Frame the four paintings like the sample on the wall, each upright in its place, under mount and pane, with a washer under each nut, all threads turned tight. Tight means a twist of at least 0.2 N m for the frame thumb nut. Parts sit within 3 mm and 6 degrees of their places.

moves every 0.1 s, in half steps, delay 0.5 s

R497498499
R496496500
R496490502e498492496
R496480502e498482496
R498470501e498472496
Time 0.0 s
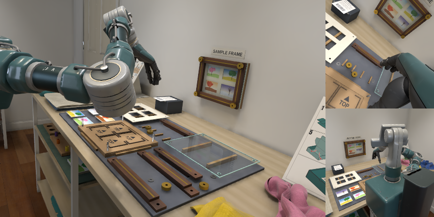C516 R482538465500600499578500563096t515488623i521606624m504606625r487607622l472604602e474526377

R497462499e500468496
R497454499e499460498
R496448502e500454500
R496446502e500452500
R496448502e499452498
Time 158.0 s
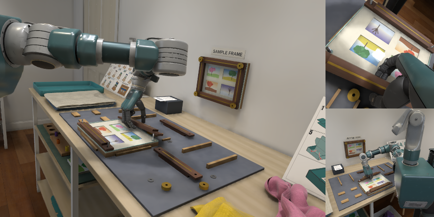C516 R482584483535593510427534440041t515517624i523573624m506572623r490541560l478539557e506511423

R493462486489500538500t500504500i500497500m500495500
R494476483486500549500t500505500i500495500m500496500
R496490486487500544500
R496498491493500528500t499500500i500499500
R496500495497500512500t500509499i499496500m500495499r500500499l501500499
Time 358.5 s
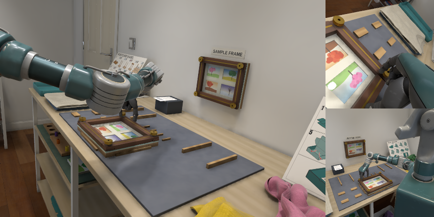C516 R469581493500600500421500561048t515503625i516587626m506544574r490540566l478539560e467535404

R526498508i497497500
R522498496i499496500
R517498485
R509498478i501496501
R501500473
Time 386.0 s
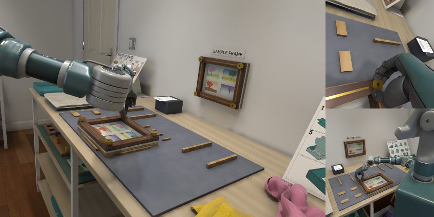C516 R463582503500600500504500600015t513531624i525562625m505562625r490543556l478542551e469531397

R497498499497540499500t507523491i497486495m499490495
R497498499500542500500t507525491i496485495m499489495
R497498499500540500500t508525490
R499498498500540500500m500488495
R499498498500540500500m500489495
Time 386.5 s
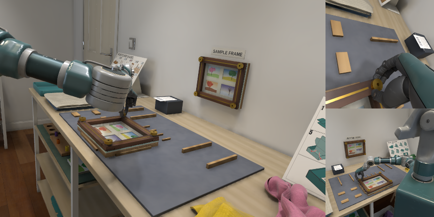C516 R463582503500600501514499599016t514531624i525562625m506562625r490543556l478542551e469531397

R499498498500534500500
R499498498500520500500t508524491
hold
hold
R498498496497516499500t508522492i497486495m500490496
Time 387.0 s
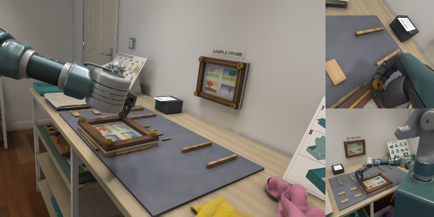C516 R463582503500600500547500588015t514531624i524562625m506562625r490543556l478542551e468533399

R498498496497530499500
R498498496500538500500i497486495
R500500496500538500500
R496500497500524500500
Rt508521493m500492497
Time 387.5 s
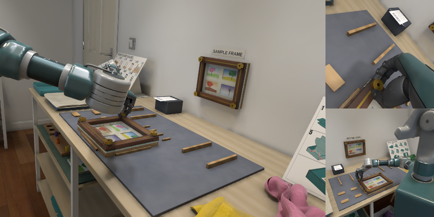C516 R463582503500600501557499582016t514531624i524562625m505562625r490543556l478542551e467534401

hold
hold
Rt504511497i499492498m500496498
Rt500500499i500499500m500499500
Rt500499500i500501500m500501500
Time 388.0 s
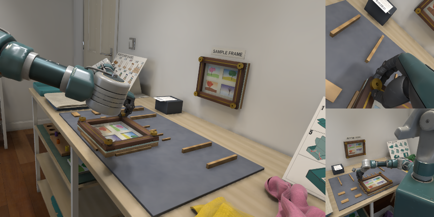C516 R463582503500600501577499564016t514531624i524563626m506561625r490543556l478542551e466536406

Rt501498500i499502500m500501500
Rt501498500i499502499m500502499
Rt501498500i500502500m500502500
Rt501492500i500508499m500509500r500499504l501498502
Rm500510500l501497503
Ri500504500m500506500r500498507l500498505
Rm500501500
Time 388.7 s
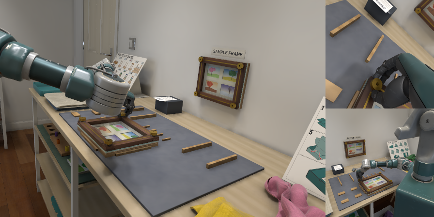C516 R463582503500600500577500564021t513529624i524566626m506564625r490543556l478542551e466537406

Rr500500503l501500503
Rr500500502l501500502
Rr500500502
Rl500500502
R497488499r500500502
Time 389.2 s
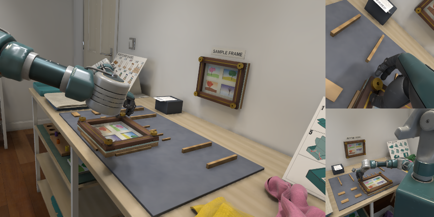C516 R463582502500600500577500564037t515521624i524573625m506574625r490541562l478539555e466537406

R497470499
R488462493500488500500
R474468482500468500500e511476468
R461480470500450500500
R455490466500440500500
R452498465500438500500
R452500465500438500500
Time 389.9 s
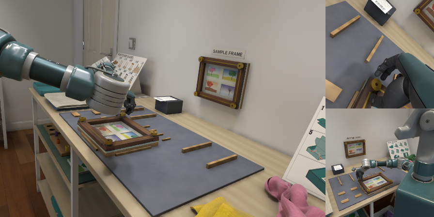C516 R463579503500600501577500564037t515521624i524573626m506573625r490541566l479539559e466536406

R452500465500438500500
R452498465500438500500
R453498467500438500500
R455500466500436500500
R452500465500436500500
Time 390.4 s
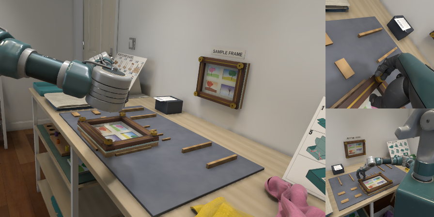C516 R454575496500600500544500590037t515521624i524573626m506573625r490541566l479539559e469531395

R452500465500438500500
R452500465500438500500
R454500464500438500500e501492493
R459498469500442500500
R466498474500454500500
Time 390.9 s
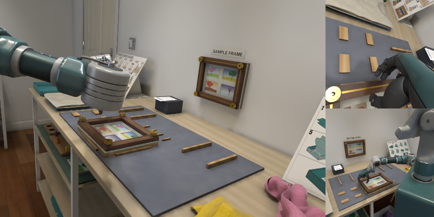C516 R442575487500600500490500599037t515521624i524573626m506573625r490541566l479539559e469527385

R475498485500468500500
R487500491
hold
hold
hold
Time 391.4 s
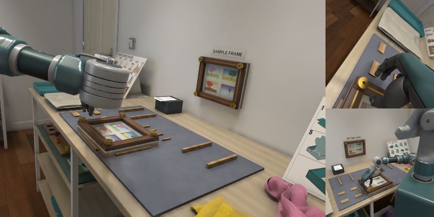C516 R431575478500600500440500580037t515521624i524573626m506573625r490541566l479539559e469526383

R495514498
R494528496
R494532496
R496526497
R497516499
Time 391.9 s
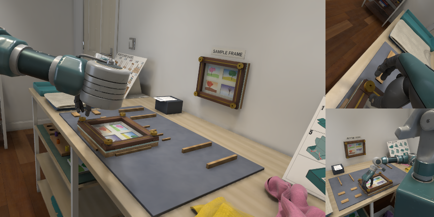C516 R428575476500600500429500571037t515521624i524573626m506573625r490541566l479539559e469526384

hold
hold
hold
Rt500504501i500493500m501495501
Rt500510501i500488500m501489501
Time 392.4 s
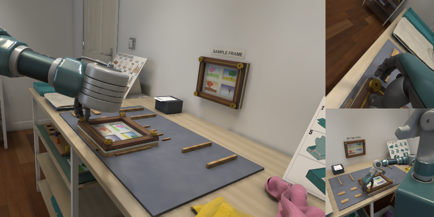C516 R428581476500600500430500571037t515521624i524573626m506573625r490541566l479539559e469528383

Rt500511500i500491500m500489500
Rt500505499i500494499
Rm500498499
Rt502515495i498490497m500492496r500500498l500500499
Rt503530488i497483494m499486493r500500497l501500497
R497498499t505540481i496477491m499481490
Rm499482491r500500497l501501497
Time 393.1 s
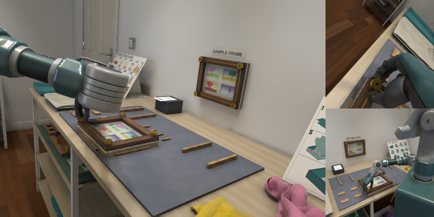C516 R428581476500600500430500571021t515528625i524565626m507564626r490541566l479539559e469528383

Rt504537482m499483492r500500497
Rt504534484i495480492m498485493l500500498
Rt504530488i496483494m499488495r500500497l500500498
Rt504525491i496485495m500490496l500500498
R498498501500508500500t503520493i497487496m501493497r500501497l500501498
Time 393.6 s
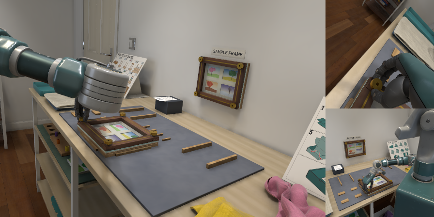C516 R428582476500600500430500571015t515531624i525562626m507560624r490541563l479539557e469528383

R497498499500522500500t503517494i497489496m501494497r500501497l500501498
R497498499500534500500t502515496i498490497m501496498
R496498497500538500500t502514496r500501498l500501499
R496498497500540500500t503516495i497488496m500494497l500501499
R496500497499540498500t504518494m500493497r499501499
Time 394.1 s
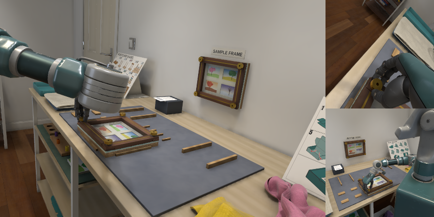C516 R428582476500600500430500571015t514531624i525563626m505560625r490541559l479540553e469528383

R496500497499538498500t504519494i497487496m500492497r499501499
R496500497500538500500t505522492i497485495m500491496
R496500497500538500500t505523492m499490496
R496500497500540500500
R495500498500540500500
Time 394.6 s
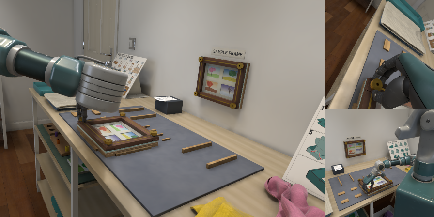C516 R428581476500600500454500589016t513531624i525563626m506561625r490542556l478541551e469527380

R495500498500538500500
R495500498498538501500t506521492m501491496
R496500500498538501500e501506517
R496500500500532500500t506520493i497486495
R495498498m500492497
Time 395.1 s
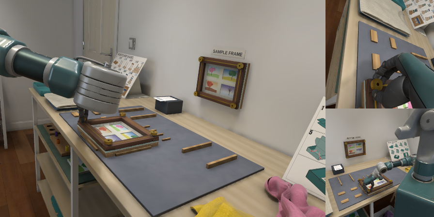C516 R428582475500600500487500599015t513531624i525562626m505561625r490543556l478542551e468528378

Rt506521493
hold
hold
R495500498498516501500
R495500498498530501500t506520494
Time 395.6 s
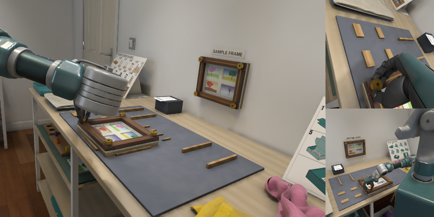C516 R428581476500600501517499598016t513531624i525562626m506561625r490543556l478542551e468530381

R495500498500538500500
R493500499500538500500
R493500499498538501500t507519494
R494500501498538501500t507518494i496487495m500493497
R493500499498538501500t507517494
R493500499500538500500
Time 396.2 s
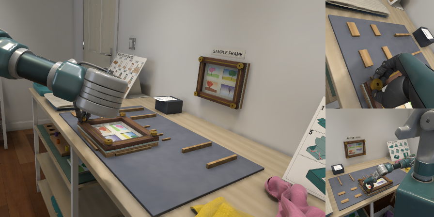C516 R428581475500600500528500596016t513531624i525562626m506561625r490543556l478542551e468532384

R493500499499538498500t506519494
R493500499497538499500t506523492i497484494m499491496
R494500501498538501500t506525491i497483494m499490496
R494500501498540501500
R494500501498540501500
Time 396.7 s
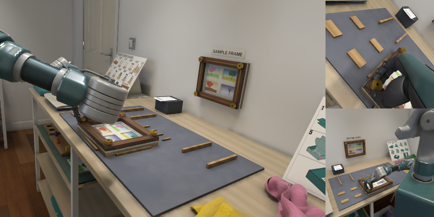C516 R427581475500600501558500581016t514531624i524563626m506561625r490543556l478542551e467538392

R494500501498536501500e487516537
R494500501500522500500
Rt506522492
R496500500498502501500
Rt506521493i498485495m501491497
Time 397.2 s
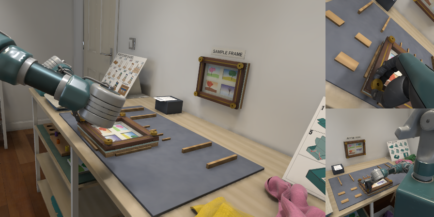C516 R427581475500600501582500557016t515531624i524563626m505561625r490543556l478542551e464545403

hold
Rt505520493m500492497
R494500501500500500500t505519494m500492497e503494501
R492500502500512500500t505518494i496486495m500493497e510466522
R494500501498526501500t505517494e518430542
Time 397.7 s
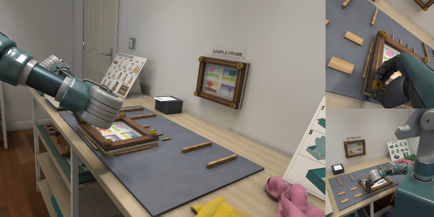C516 R427581476500600501591499542016t514531624i524563626m505561625r490543556l478542551e462547408

R494500501498536501500i497487495e517414554
R496500500498538501500t506518494i497486495m500492497e511420550
R496498500498536501500t507521492i497484494m500490496e504432545
R496498500498536501500t507523492i497483494m500489496e499442540
R496498500498538501500t507524491e496450537
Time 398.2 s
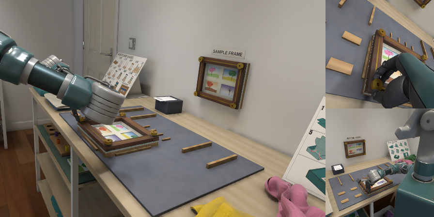C516 R427581476500600501593499536016t514531624i524563626m506562625r490543556l478542551e462545410

R496498500498538501500t508524491e492460535
R496498500498538501500t508523492e492466530
R496498500500536500500t509522493i497484494e492472526
R496498500500524500500t509521493i497485494m499490496
Rt509519493m499491496
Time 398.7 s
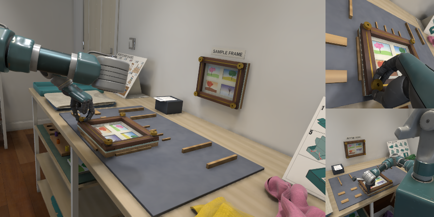C516 R427582476501600501600499505016t513531624i524562626m506562625r490543556l478542551e464527422

R496498500499502503500t510518494i496486495
Rt510517495m500492497
Rt510519494i497486495
Rt509520493m500491497
Rt507516495i498489496m500493497
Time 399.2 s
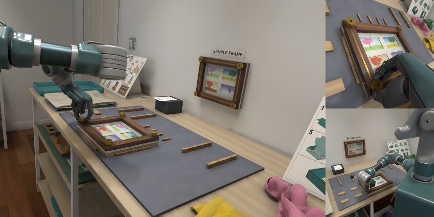C516 R427581476501600501598499478016t512531624i525562625m506562626r490543556l478542551e462519430

Rt502505499i499496499m500498499
Rt500499500i499500500m500501500
Rt500498500i500501500m500501500
Rt500498500i500502500m500501500
Rt500498500i500502500m500502500
Rt501495500i499505499m499506499r500499501l500499501
Rt501494500i500507499m499509499r500499502
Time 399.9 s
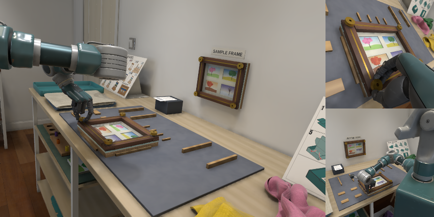C516 R427581476500600500598500478017t513530624i523563626m507562626r490543556l478542551e462519430

Rt502495500i500505499m500507499r500500505l500499504
Ri501502500m500502500r500499504
Rr500499507l501499506
hold
Rr500499504l501499504
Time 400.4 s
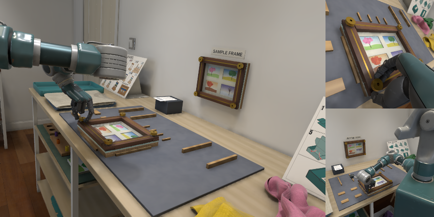C516 R427581476500600500598500478027t513526624i523568625m506568625r490542556l478541551e462519430

Rr500500502
R497500499500494500500r500500501e500488500
R499500498500468500500e508476485
R499498498500440500500
R498498496499422498500e522472452
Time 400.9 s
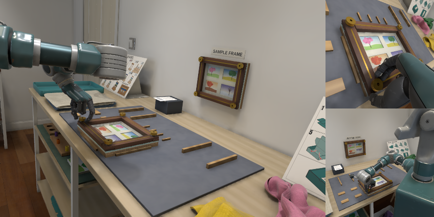C516 R427581476500600500598500478035t515522624i524572625m506572625r490541565l478539558e462519430

R498500496499420498500
R499500498502420499500
R499500498500420500500e528484414
R499498498500418500500
R500498500500420500500
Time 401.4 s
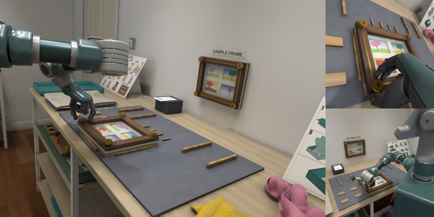C516 R427581476499600500600501506035t515522624i524572625m506572625r490540566l479539559e464516427

R499498498500420500500e511490402
R499498498502420499500
R499498498500420500500
R500498500500420500500e498490430
R501500502500420500500
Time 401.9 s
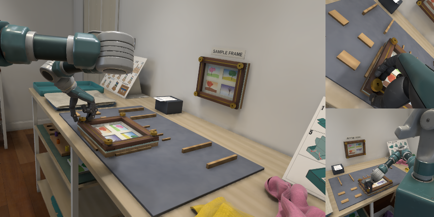C516 R427581475500600499571500570035t515522624i524572625m506572625r490540566l479539559e469511409

R500500500501422502500
R500500500501428502500
R498498501500434500500
R499498503500434500500
R498498501500434500500
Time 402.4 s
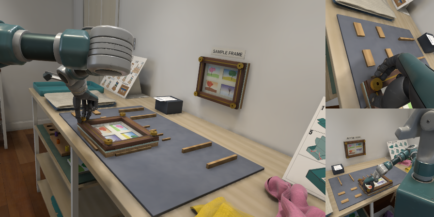C516 R427581475501600499508501600035t515522624i524572625m506572625r490540566l479539559e471508388

R496496502502436499500e502514519
R494498501502458499500
R495500498501482502500
hold
hold
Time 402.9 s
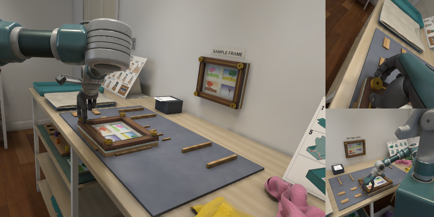C516 R428582476500600499449501586035t515522624i524572625m506572625r490540566l479539559e470505385

Rt500502500i500498500m500498500
Rt500508500i500492500m500492500
Rt500506500i500494500m500494500
Rt501511498i499495499m500495499r500500499l500500499
R497498499t503524491i498489496m500490495r500500497l500500498
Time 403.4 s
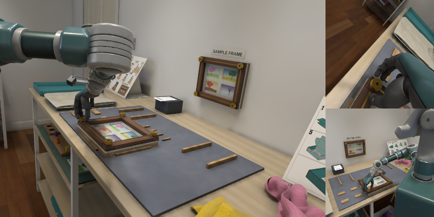C516 R428581476500600500429499571035t515522624i524572625m506572625r490540566l479539559e471507388

Rt504536483i497481493m499483492l501500497
Rt503529488i498484495m499488495r500500497l501501497
Rt503525490m500490496r500500497
Rl501501498
Rt503526489r500500497l500500498
Rl500500498
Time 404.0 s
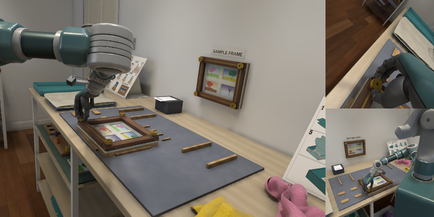C516 R428582476500600500430500571018t515532623i524566625m506563624r490540565l478539558e471507388

R496498500499502498500
R497498499499516498500r500501497l500501498
R496498497499530498500
R496500497500536500500t504530486i497482494m499489495l500501498
R495500498500538500500t504526489i498485495m499490496r500501499l500501499
